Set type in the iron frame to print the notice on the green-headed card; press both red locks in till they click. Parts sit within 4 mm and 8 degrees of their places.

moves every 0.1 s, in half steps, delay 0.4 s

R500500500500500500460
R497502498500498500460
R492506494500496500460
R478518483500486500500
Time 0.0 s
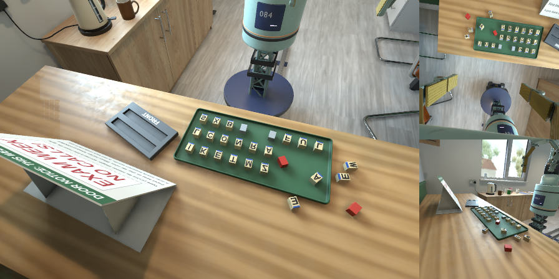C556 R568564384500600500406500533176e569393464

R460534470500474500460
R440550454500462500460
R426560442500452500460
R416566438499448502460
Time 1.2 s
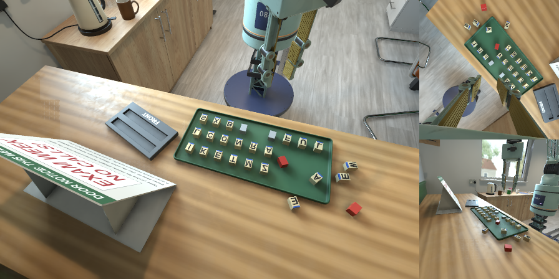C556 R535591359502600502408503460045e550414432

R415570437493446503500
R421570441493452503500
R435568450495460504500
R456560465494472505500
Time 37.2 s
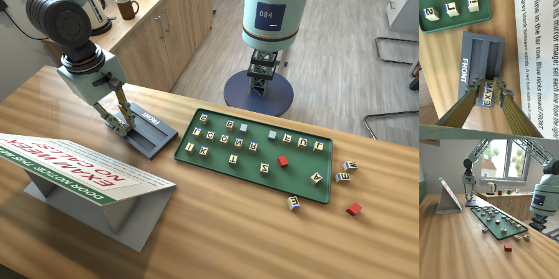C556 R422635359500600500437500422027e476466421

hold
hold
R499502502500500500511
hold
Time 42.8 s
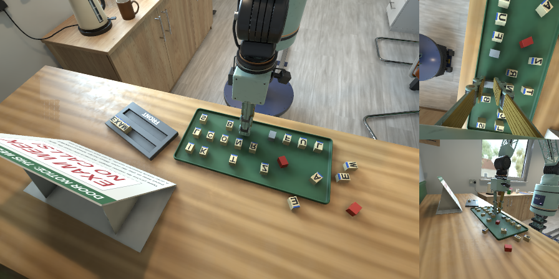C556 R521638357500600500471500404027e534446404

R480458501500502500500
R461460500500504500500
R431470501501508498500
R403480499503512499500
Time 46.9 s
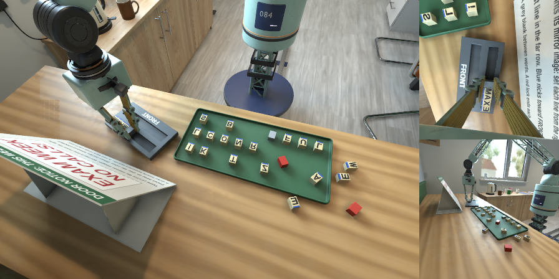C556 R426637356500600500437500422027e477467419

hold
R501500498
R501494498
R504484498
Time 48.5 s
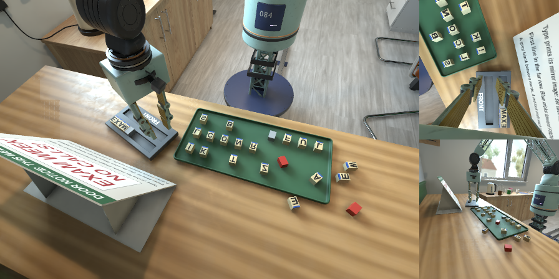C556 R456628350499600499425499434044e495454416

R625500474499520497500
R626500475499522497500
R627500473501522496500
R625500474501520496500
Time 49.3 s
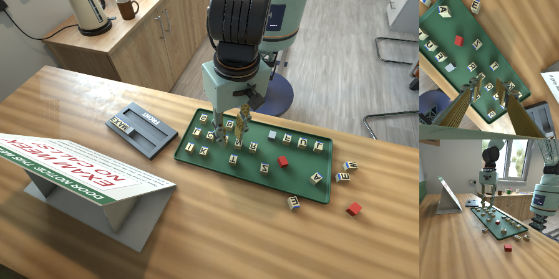C556 R511628340499600500408499461044e529447405

R625500474501520496500
R626500475501520496500
R626502472499520497500
R626504472498520496500
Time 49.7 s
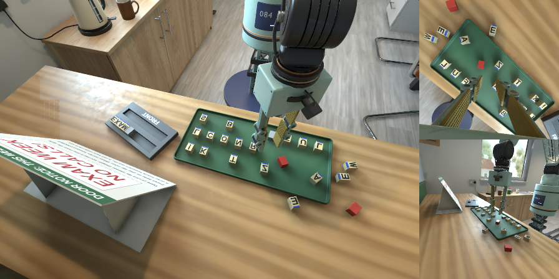C556 R538628334498600500403498476044e547446401

R623506475498520496500
R618508476499520497500
R602510478499516497500
R579512484498512496500
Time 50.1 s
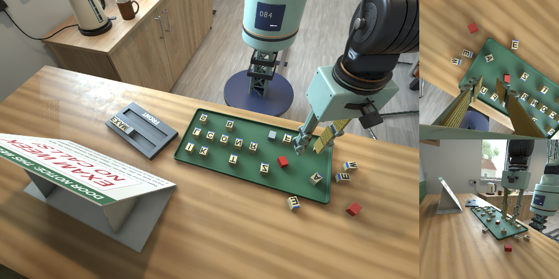C556 R565628329498600501400498492044e565448398

R548510489498508496500
R523510494
R505510496
R500508500
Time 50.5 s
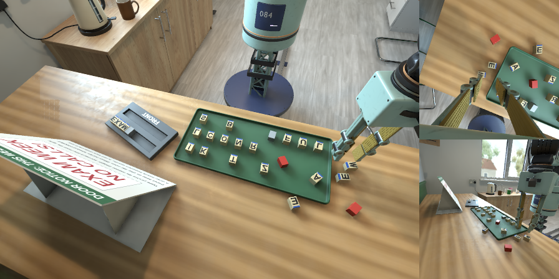C556 R589630324498600501400498505044e582451396

R500504500499500497500
R500502500
hold
hold
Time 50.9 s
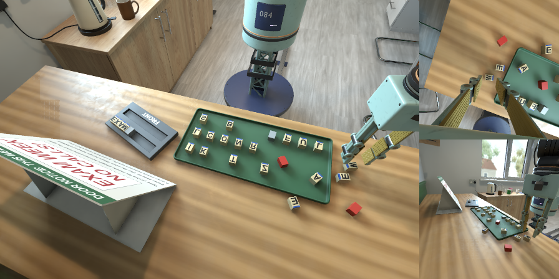C556 R594632323499600500400499508044e586454395

hold
R498508499500498500500
R498516499500496500500
R498524499500496500500
R500526500
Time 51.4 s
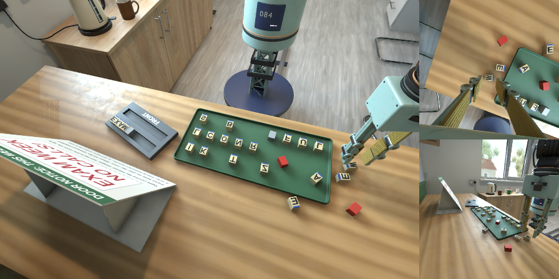C556 R594632323500600500400500508044e585454394

R500522500
R500516500
hold
hold
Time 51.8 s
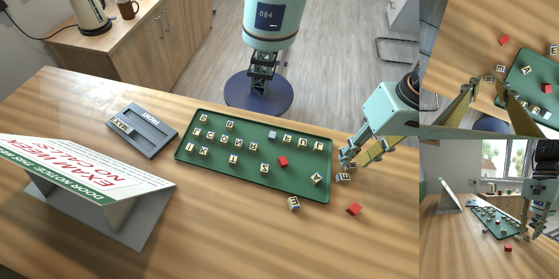C556 R594636323500600500400500506044e585456393

hold
R500500500500498500473
hold
R500500500500500500500
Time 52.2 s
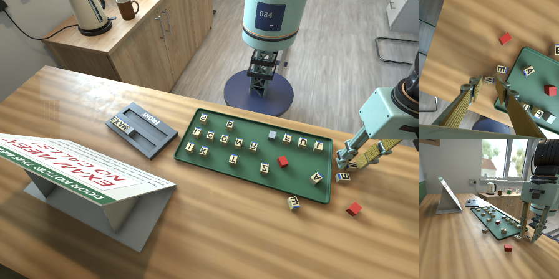C556 R594639323500600500400500506044e586459391

hold
hold
hold
hold
hold
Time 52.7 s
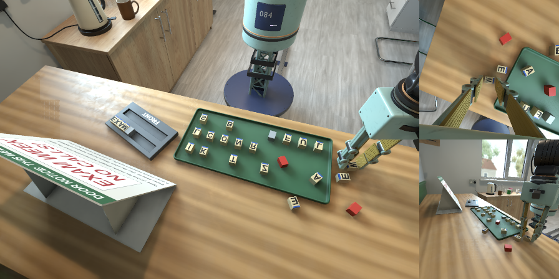C556 R594639323500600500400500505034e585459391

R500492500
R500482500
R499470502
R497462501
R483456503500506500500
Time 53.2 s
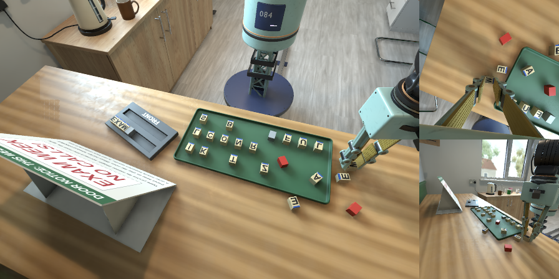C556 R594639323500600500400500505027e586459392

R467456506502514501500
R436466512503526499500
R408476517503536499500
R386488521501542498500
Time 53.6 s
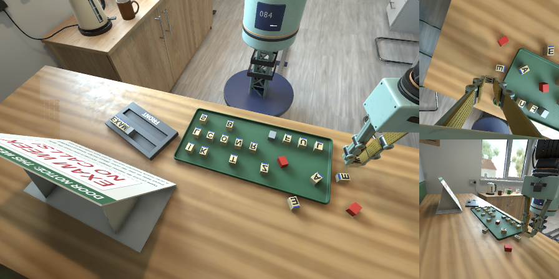C556 R593632323500600499400500506027e585454394

R377496525500546500500
R371500526501548503500
R372500524501550503500
R372500524502550504500
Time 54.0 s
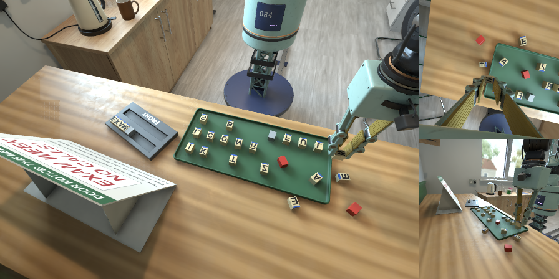C556 R577625326500600500404500527027e576448398

R372500524502548504500
R372500524502548504500
R372502524501550503500
R372500524501550503500
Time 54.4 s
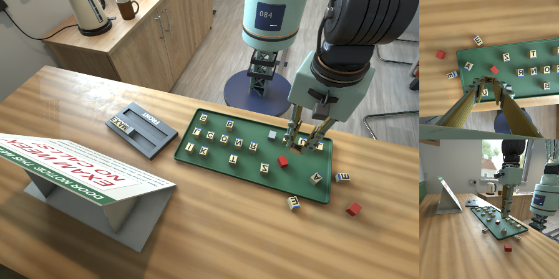C556 R550625331501600499420501560027e558445400

R372500524501548503500
R372500524501548503500
R372502524501548503500
R374500525502548504500
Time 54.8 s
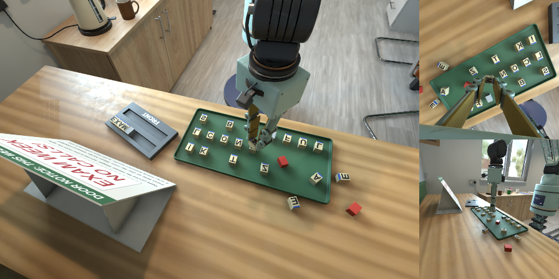C556 R522625336501600500448501585027e540445403

R374500525501548506500
R372500524499550504500
R372500524499550504500
R372502524501548503500
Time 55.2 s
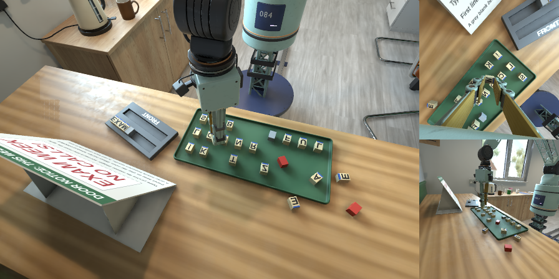C556 R494625341502600500482500598027e522447407

R372504524501548503500
R372506524499548504500
R378508523499546504500
R395510518499540504500
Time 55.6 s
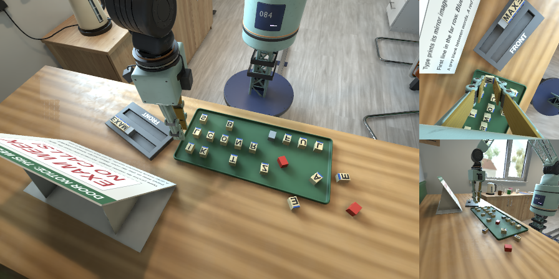C556 R467625346502600500519500598027e505450412

R418510514501532506500
R450512509501520506500
R476510503499508504500
R493510500499502504500
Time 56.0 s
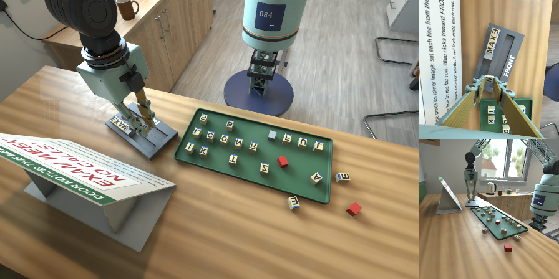C556 R440626351502600500552499585027e489457417

R500508500
R501506498
R501502498
hold
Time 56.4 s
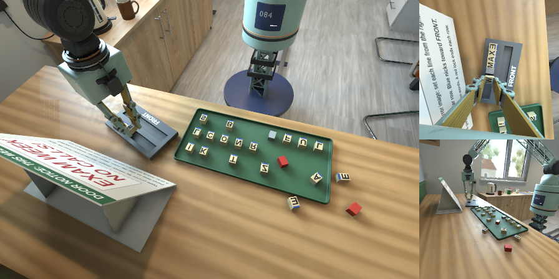C556 R430629353501600500563499578027e482462419

hold
R501506498
R501512498
R501520498
R500520500
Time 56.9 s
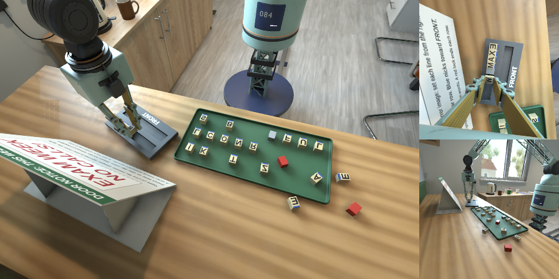C556 R430630352500600500563500578027e482462418

R500520500
R500516500
R499514502
R499512502
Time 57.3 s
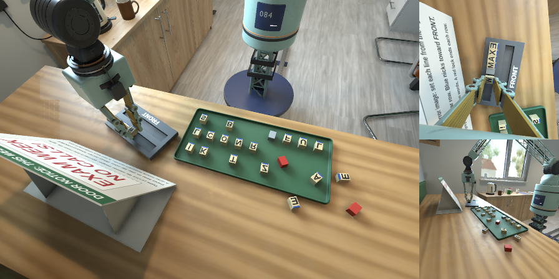C556 R430632352500600500563500578027e482464418

R496508502
R495504504
hold
R499502502
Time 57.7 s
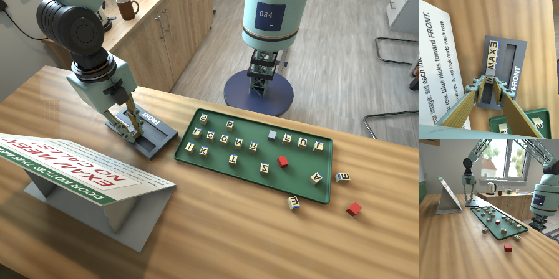C556 R430636352500600500563500578027e481466417

R499502502500500500500
hold
R499502502500500500511
hold
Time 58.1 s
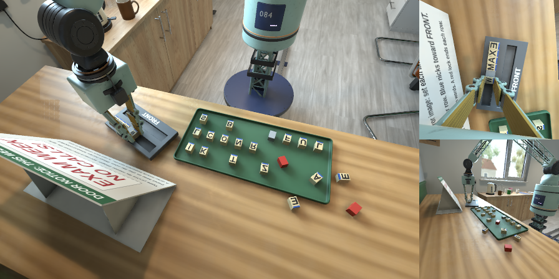C556 R430637353500600500563500578027e480467417

R500502500
hold
R500498500
R500492500
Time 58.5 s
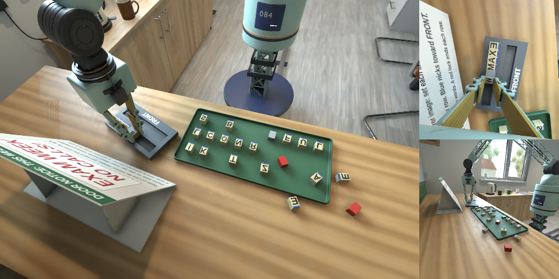C556 R429637353500600500563500578031e480467417

R501484498
R508474496500498500500
R516468491500496500500
R538466480500492500500
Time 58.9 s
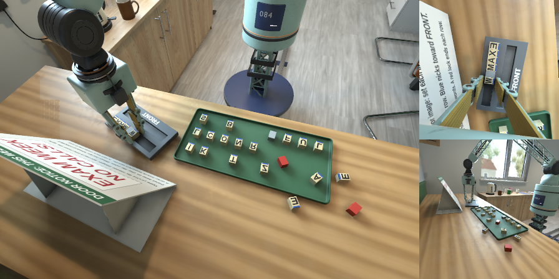C556 R429637353500600500563500578038e480467417

R561470467501486498506
R588482453501482498500
R604490447500478500500
R612496443502476501500
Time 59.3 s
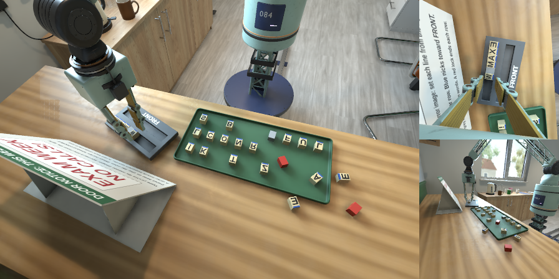C556 R432631352500600499561501579038e482463418

R613498441501476498500
R613502441501476498500
R613502441499474497500
R616500441499474497500
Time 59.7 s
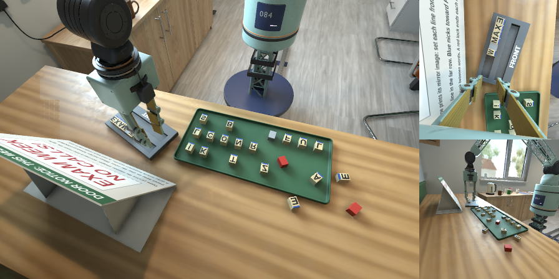C556 R452627342499600500549501587044e494458413

R613502441499476497500
R613500441499476497500
R613500441499476497500
R613500441498476499500
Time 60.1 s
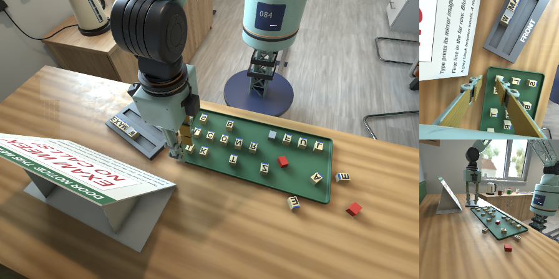C556 R476627329499600500531500595044e509458405

R613500441498474499500
R613502441498474496500
R613504441498476496500
R612506443499476497500
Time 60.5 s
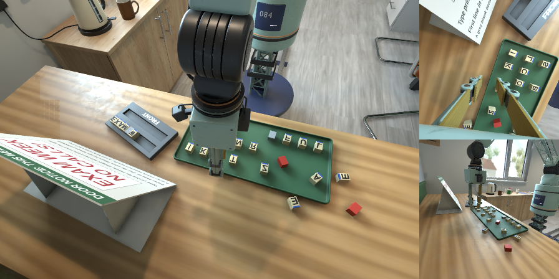C556 R501627317499600501514499599044e525459397

R608508445498476499500
R590510453497480498500
R571510464497486498500
R542512478498492496500
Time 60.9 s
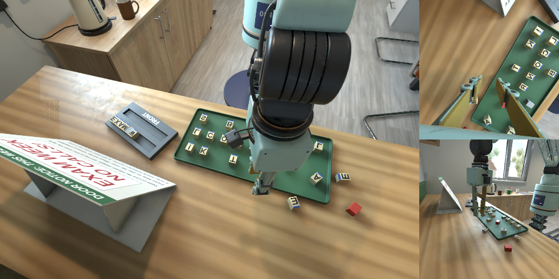C556 R526628305499600501495499600044e541463391

R520510489498496496500
R503510495
R501508498
R499506502498500499500
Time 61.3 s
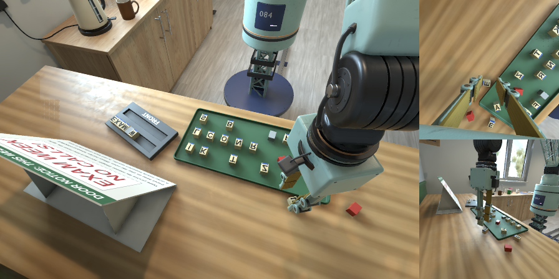C556 R544630296499600501481499598044e554469386

R499502502
hold
hold
hold
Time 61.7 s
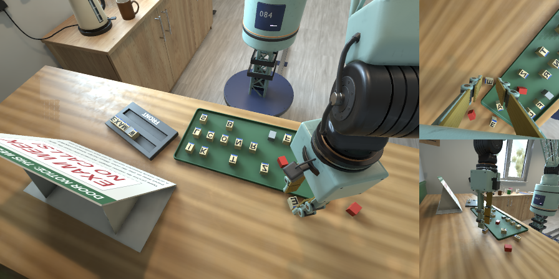C556 R545632295500600500480500598044e555471385

R500508500500502500500
R499516502500506500500
R499524502
R500526500
R500522500
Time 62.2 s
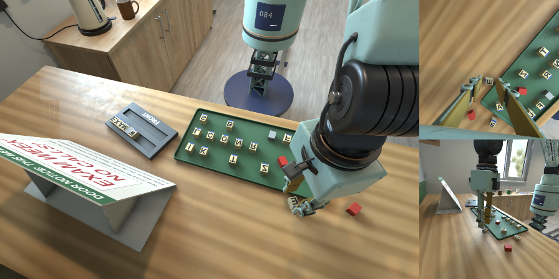C556 R545632295500600500480500598044e554471385

R500514500
R500506500
hold
hold
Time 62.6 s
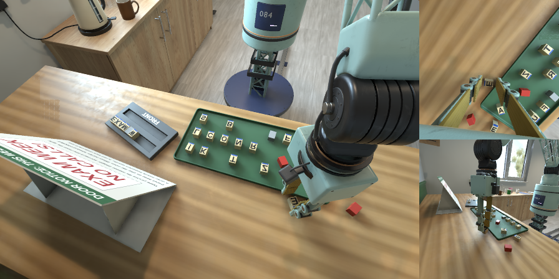C556 R545637295500600500483500598044e554474383

R500500500500500500473
hold
hold
hold
hold
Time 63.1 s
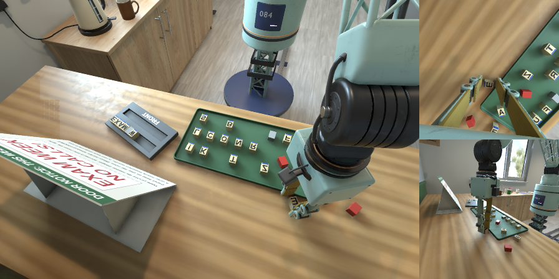C556 R545638295500600500483500598044e554475383

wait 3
R500492500
R500482500
R499470502
R496462502500498500500
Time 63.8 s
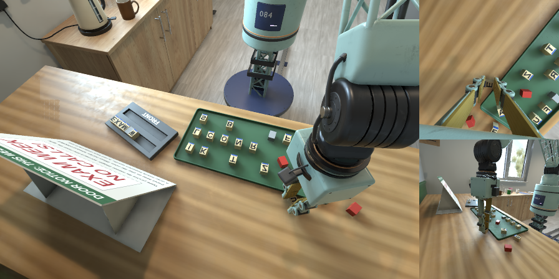C556 R545638295500600500483500598027e554475383

R482456509500490500500
R460456519503478499500
R432464531503462499500
R412474544503448499500
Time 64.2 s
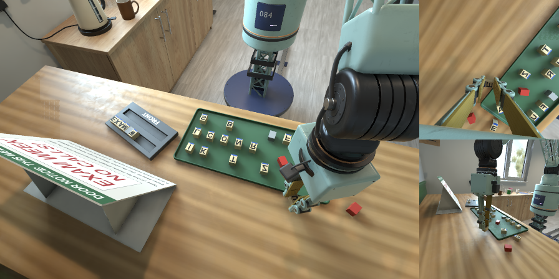C556 R545634295500600500483500598027e554472384

R396488553501440498500
R392494555500438500500
R389500555502436501500
R391500554503436502500
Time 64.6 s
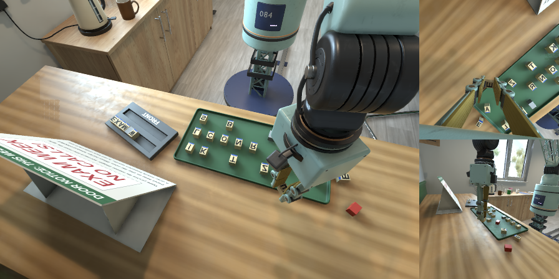C556 R535625300500600500461500592027e549465388

R391500554503436502500
R392502555501436503500
R391500556501436503500
R391500556501436503500
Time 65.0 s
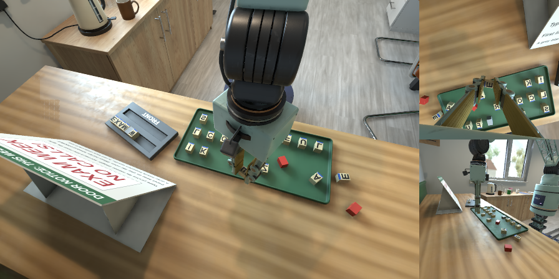C556 R511624312501600499423501564027e534459395

R391500554501436503500
R391500554502436504500
R389500555502434504500
R389502555502434501500
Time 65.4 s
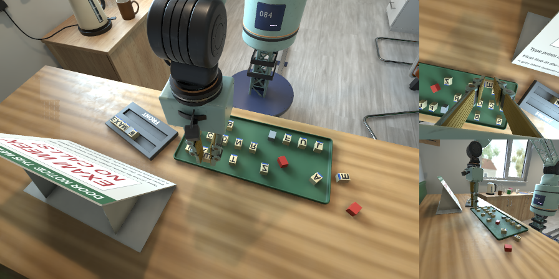C556 R487624323501600499402501521027e520457401

R392504555502436501500
R391506554501436503500
R399508552501440503500
R415510543501450503500
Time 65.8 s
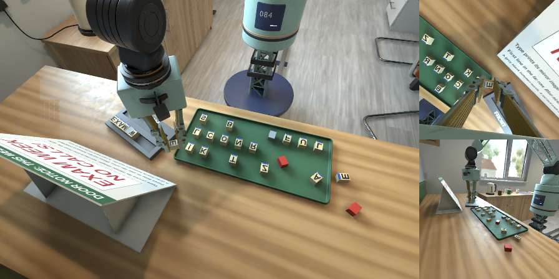C556 R463624335501600500404501471027e505456408

R439512529501464503500
R467510516501480503500
R487510508501492503500
R496508502
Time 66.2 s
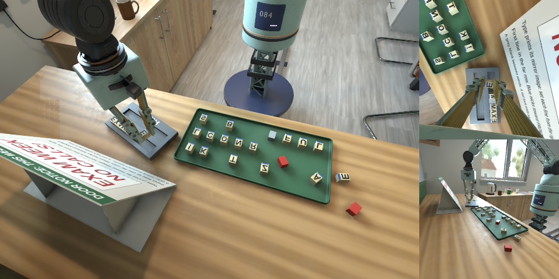C556 R441626346502600500427501432027e490459415

R500508500501500503500
hold
hold
hold
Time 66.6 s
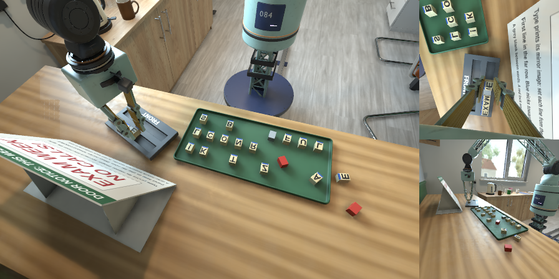C556 R434628349501600500437501422027e484461417

R500506500
R500512500
R500520500
R500522500
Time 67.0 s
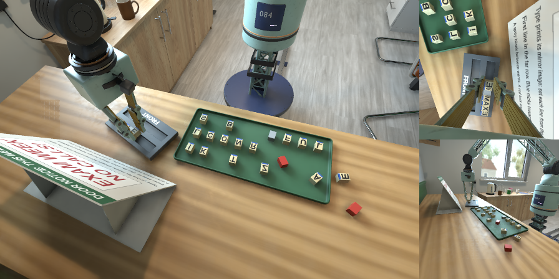C556 R434629349500600500437500422027e485462417

R500520500
R500516500
R499514502
R499512502
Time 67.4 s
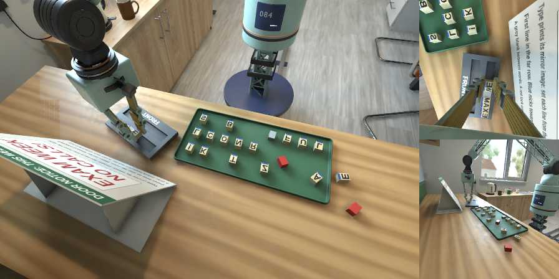C556 R434632349500600501437501422027e484463416

R496506502
R495502504
hold
hold
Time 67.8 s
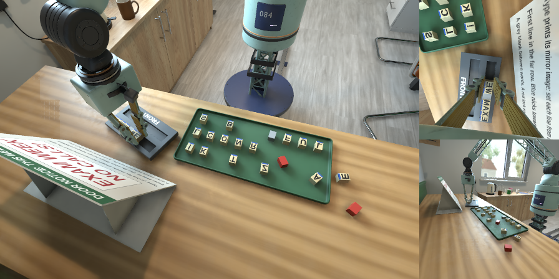C556 R434635349500600500437500422027e483466415

hold
R499502502500500500511
hold
hold
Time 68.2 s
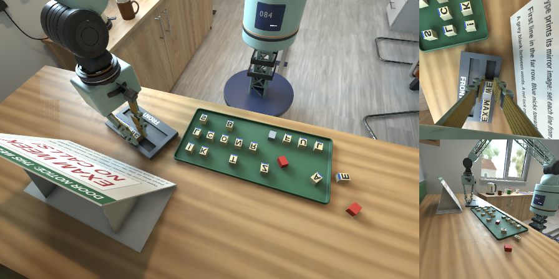C556 R433636350500600500437500422027e483466415

hold
R501494498
R501488498
R509478497
R522470493500504500500
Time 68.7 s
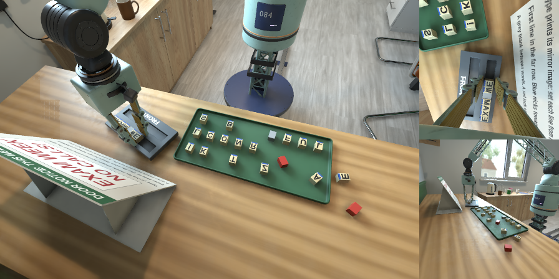C556 R433636350500600500437500422038e482466415

R545466487500508500500
R576470482500514500500
R605482475503520499506
R621490469503522499500
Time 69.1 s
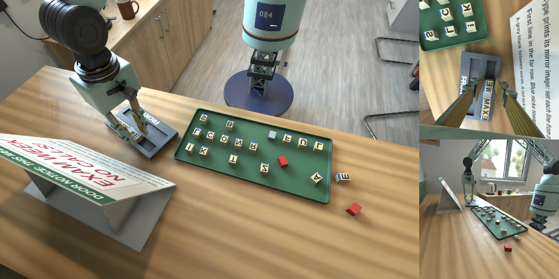C556 R434634350500600500437500422038e483464416

R628498469501522498500
R630498470501524498500
R630498470501524498500
R629502467499524497500
